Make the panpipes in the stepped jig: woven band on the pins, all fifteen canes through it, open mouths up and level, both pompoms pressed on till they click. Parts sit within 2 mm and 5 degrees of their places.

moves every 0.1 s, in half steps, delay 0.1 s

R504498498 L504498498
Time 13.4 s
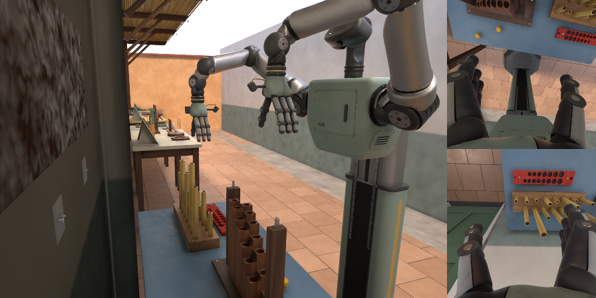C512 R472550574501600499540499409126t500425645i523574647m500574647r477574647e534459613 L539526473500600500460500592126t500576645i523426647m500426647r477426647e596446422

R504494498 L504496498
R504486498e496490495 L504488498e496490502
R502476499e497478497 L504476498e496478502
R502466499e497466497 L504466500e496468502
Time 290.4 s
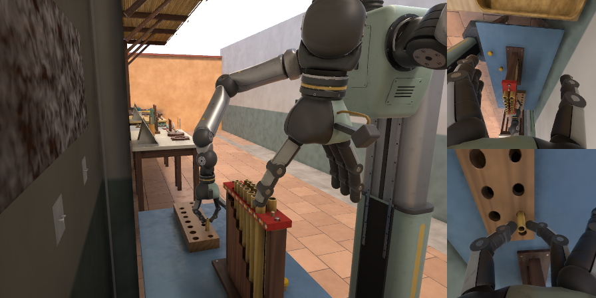C512 R486620508501600499595500532013t500483645i523603629m500514647r477603629e505495559 L532537356496599516405501470126t500576645i523426647m500426647r477426647e607450332

R501486502t500506498m500492497r500493506
R501470502i500494505r500494505e495478502
R501442502i500494505r500496503
R504418498t500504499i500493505
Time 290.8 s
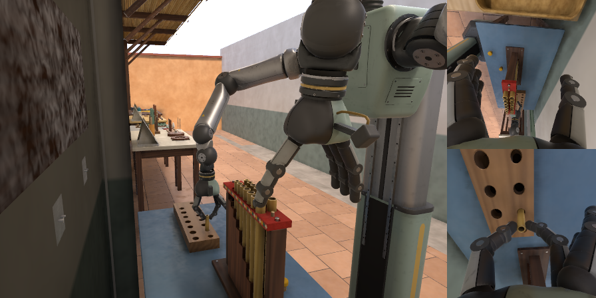C512 R486615508500600499595500532011t500485644i523596635m500513646r477594636e504493560 L532537356496599516405501469126t500576645i523426647m500426647r477426647e607450332

R506404489i500494504
R511400480
R517400469i500496502r500498501
R522402460
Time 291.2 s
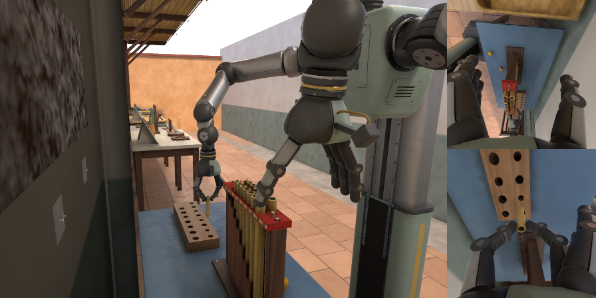C512 R487595505500600499595500532011t500485645i523589640m500513646r477592638e504483565 L532537356496599516405501470126t500576645i523426647m500426647r477426647e607450332

R522404455i500496502r500498501e487456481
R521402454i500496502r500496502e483450472
R521406454e485448472
R522404451i500497501r500496502e486434463
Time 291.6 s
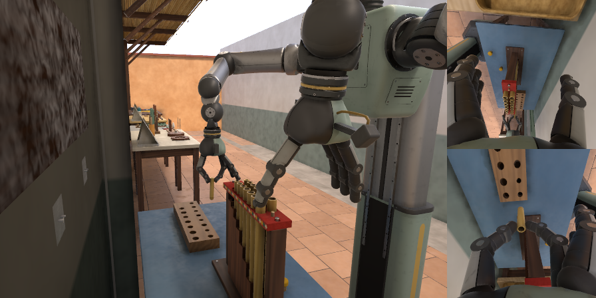C512 R491574495500600499595500532011t500485645i523584642m500513646r477588640e503473563 L532537356496599516405501470126t500576645i523426647m500426647r477426647e607450332

R527410447i500498501r500496502e486422449
R531414441e489418441
R533422431e492422433
R535432426e494434428
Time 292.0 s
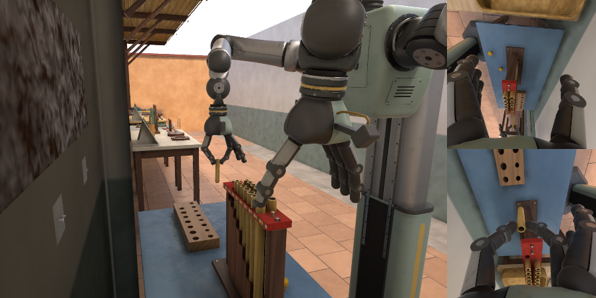C512 R497554483500600500595500531011t500485645i523582643m500513646r477584642e500457553 L532537356496599516405501470126t500576645i523426647m500426647r477426647e607450332

R534448419e493456420
R535462410e492474414
R533482411e493492409
R530498419e495502415
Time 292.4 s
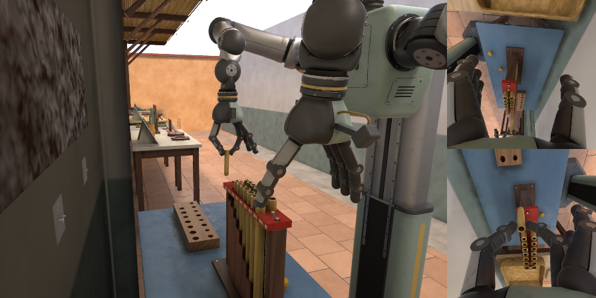C512 R505545464500600500595500531011t500485645i523582643m500513646r477583642e499446536 L532537355496599516405501470126t500576645i523426647m500426647r477426647e607450332

R522504442
R514504468
R505500487
R502498499
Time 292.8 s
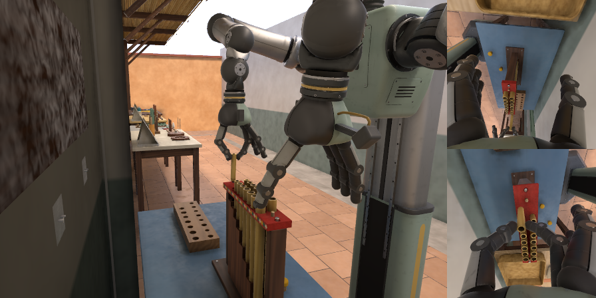C512 R509545452500600500595499531011t500485645i523582643m500513646r477583642e499446522 L532537355496599517405501470126t500576645i523426647m500426647r477426647e607450332

R502498504
hold
hold
hold
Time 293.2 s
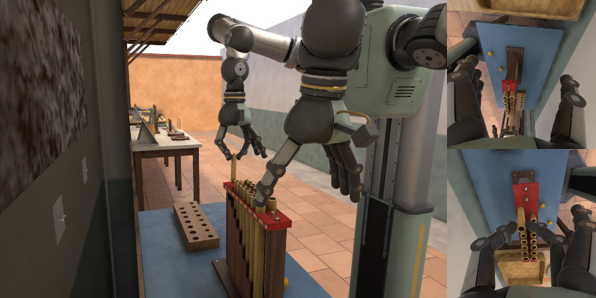C512 R509545452500600500595500531011t500485645i523582643m500513646r477583642e499446521 L532537356495599516405501470126t500576645i523426647m500426647r477426647e607450332

R504504498499500498500
R504512494
R504514494499498498500
R504514494501498497500
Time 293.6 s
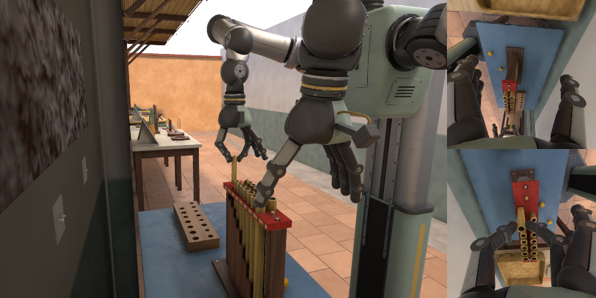C512 R509547451501600500595499532011t500485645i523582643m500513646r477583642e499447520 L532537355495599516405501469126t500576645i523426647m500426647r477426647e607450332

hold
hold
R502498504
hold
